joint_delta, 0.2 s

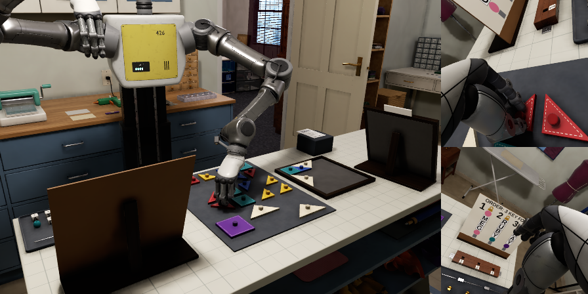R joints 72 72 -29 115 -102 102 -126, 531 -240 1318, 0 0 -100, 100 0 0, 104, tips 9 -10 133, 25 112 135, 7 113 135, -11 113 131. L joints 59 44 -89 94 40 -31 43, 656 91 849, 0 0 -100, -71 71 0, 8, tips 16 -35 135, 26 -62 136, 6 -57 136, -11 -43 71. Torso joints 826. Base. Camera 1603 -327 1423, -86 37 -35, 39 92 0

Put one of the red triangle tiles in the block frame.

L499499499499500500500492t502487497i499507498m500500498r500500497
